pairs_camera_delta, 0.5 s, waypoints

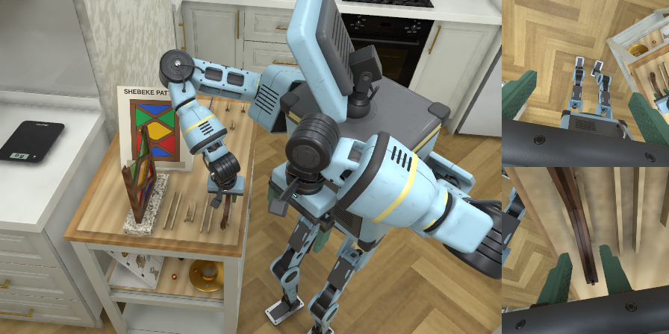R -78 103 1288, -1 50 87, -100 -8 3, 34. L 84 110 736, -5 71 71, -66 -56 51, 110. Base. Camera 1919, 4 -70 -71

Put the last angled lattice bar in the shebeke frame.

R: position x=-1 y=+19 z=+18 rotation rx=-0.1 ry=+0.0 rz=+0.0 | L: position x=+0 y=+0 z=+0 | base forward=+0 left=+0 turn_left=+0.0
